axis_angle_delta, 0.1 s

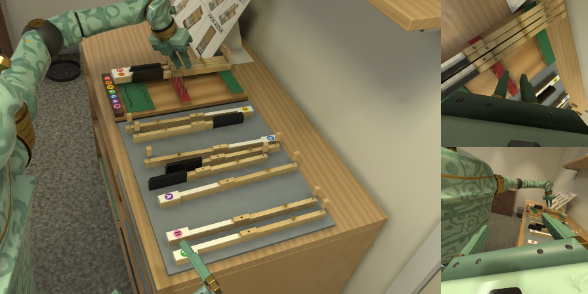R 395 -62 241, -41 91 -7, 83 41 38, 110. L 485 696 113, 41 11 -90, 81 -50 31, 24. Base. Camera 399 -382 814, 16 71 -69, 99 -12 10

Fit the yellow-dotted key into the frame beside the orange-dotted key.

right position: 0.0 0.0 0.0
left position: 0.4 -2.1 -0.2; rotation: -0.43 0.14 0.89 19.6
base: 0.0 0.0 0.0
